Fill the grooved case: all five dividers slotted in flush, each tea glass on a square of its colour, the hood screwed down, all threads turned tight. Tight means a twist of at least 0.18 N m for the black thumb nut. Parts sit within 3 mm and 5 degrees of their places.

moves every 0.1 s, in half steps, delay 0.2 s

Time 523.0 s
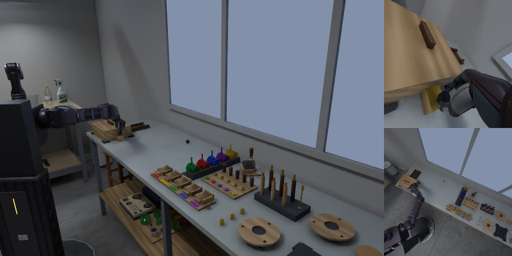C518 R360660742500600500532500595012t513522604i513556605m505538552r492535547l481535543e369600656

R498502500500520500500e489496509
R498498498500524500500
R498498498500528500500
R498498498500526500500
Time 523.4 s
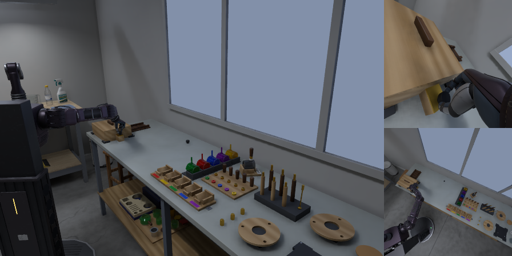C518 R360661742500600500543500590012t512522604i513556605m505538552r492535547l481535543e367600658

R498498498500518500500
hold
hold
hold
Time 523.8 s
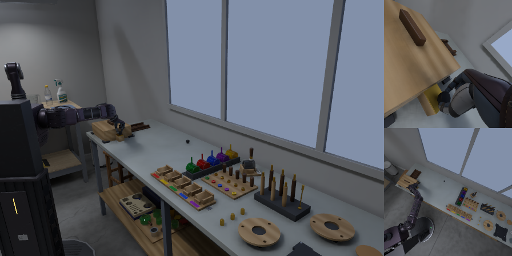C518 R360661743500600500554500584012t511522604i513556605m505538552r492535547l481535543e366600659

Rt500501499i500499499m500500501r500500501l500500501
Rt499495500i500505500m500500502r500499502
Rt496496500i504504500m500500503l500499502
Rt490500500i509501500r500500502
Rt486505500i513495500m500500502r500500502l501499502
Rt488508500i512493500
Rt495509500i505492500m500500501
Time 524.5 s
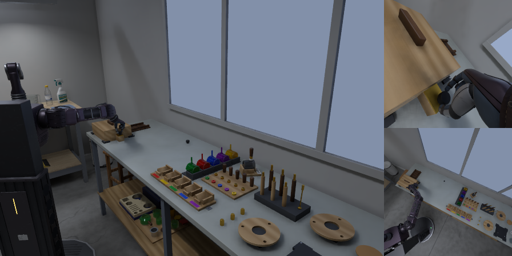C518 R360661742500600500554500584017t505519604i519559605m505538555r492535550l481534545e366600659

Rt505512500i497489498m500500501r500500501
Rt512514499i492485496
Rt515510499i493488496m500500501r500500501l500500501
hold
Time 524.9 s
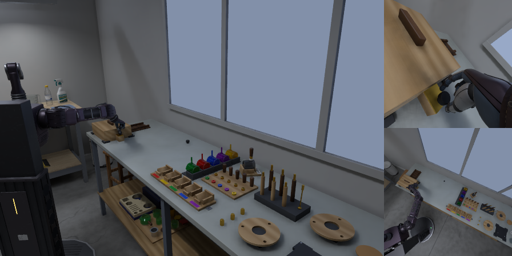C518 R360661742500600499554500584003t498528604i526550605m505537557r492534551l482534546e366600659

Ri493489495
Rt513510498
Rt514512496i493488494
Ri494488494m500500501r500500501
